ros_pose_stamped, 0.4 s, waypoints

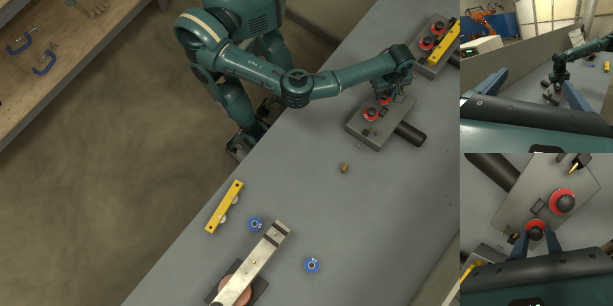R 519 66 90, -1 -1 -100, -59 -80 1, 32. L 428 323 375, 69 -71 -16, -71 -61 -34, 110. Base. Camera 699 -694 1438, -31 22 -93, 77 63 -11
right_pose: {position: {x: 0.5190, y: 0.0658, z: 0.0896}, orientation: {x: 0.950, y: -0.313, z: -0.002, w: 0.003}}
right_gripper: {position: 0.0323}
left_pose: {position: {x: 0.4281, y: 0.3227, z: 0.3754}, orientation: {x: 0.637, y: -0.415, z: 0.634, w: 0.143}}
left_gripper: {position: 0.1100}
base: {forward: 0.0000, left: 0.0000, turn_left: 0.000}

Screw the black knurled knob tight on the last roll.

right_pose: {position: {x: 0.5191, y: 0.0658, z: 0.0895}, orientation: {x: 0.990, y: 0.140, z: -0.004, w: 0.001}}
